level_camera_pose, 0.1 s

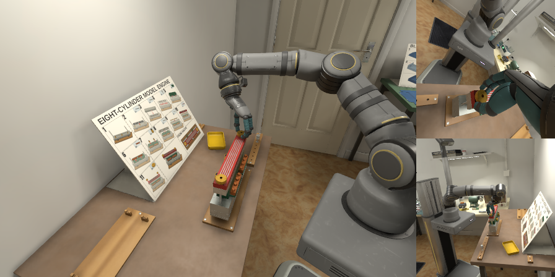R 102 348 575, 0 100 0, 43 0 -90, 28, tips 13 20 104, 21 60 106, 6 60 105. Base. Camera 521, -1 54 84, 100 1 0
R526587394500600500543500410028t500500500i500500500m500500500 B500500500

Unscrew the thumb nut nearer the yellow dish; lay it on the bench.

R526587394500600500543500410035t500496500i499503500m500504500
